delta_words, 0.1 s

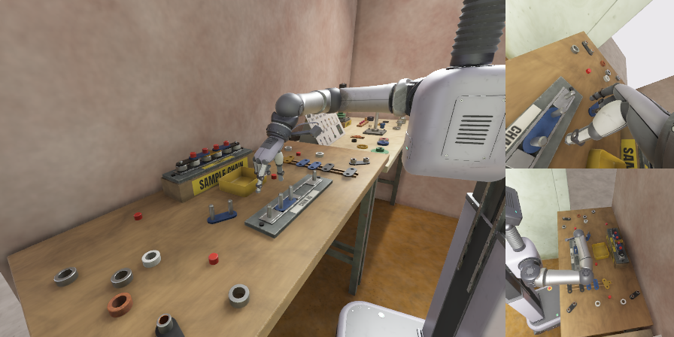R 30 255 526, 0 100 -1, -71 0 -70, 50, tips 13 -4 105, 12 82 105, 5 36 59, -9 35 51. Base. Camera 340, -2 38 93, 100 6 0

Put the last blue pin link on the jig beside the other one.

R left 67 up 1 near 11 cw 10t500501500i501500500m500501503r500499503 B500500500
